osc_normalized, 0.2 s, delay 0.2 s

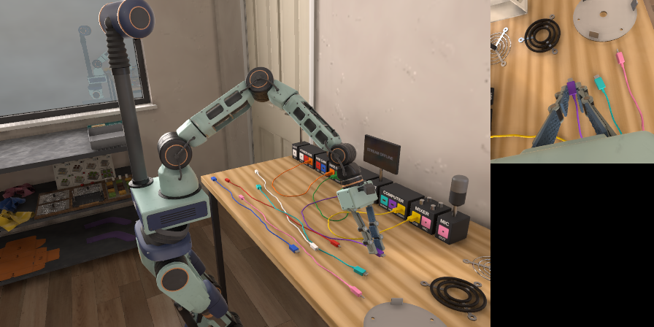R 470 -476 58, 6 -49 -87, -99 -11 -1, 18. Base. Camera -215 -1141 685, 37 85 -36, 90 -42 -6

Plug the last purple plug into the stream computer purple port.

[0.093, 0.110, 0.072, -0.004, 0.000, 0.222, 1.00, 0.000, 0.000, 0.000]
